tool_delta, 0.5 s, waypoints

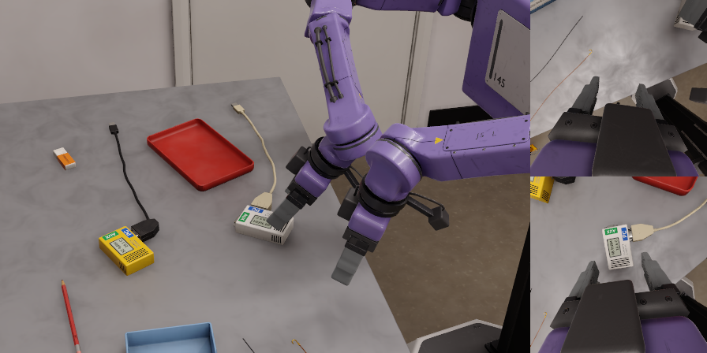R 57 944 1185, -47 86 18, 37 0 93, 79. L 148 888 989, -24 97 10, 38 0 93, 67. Camera 1012, 1 60 80, 100 -2 0

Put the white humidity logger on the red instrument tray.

R487499546500500500500 L500500500
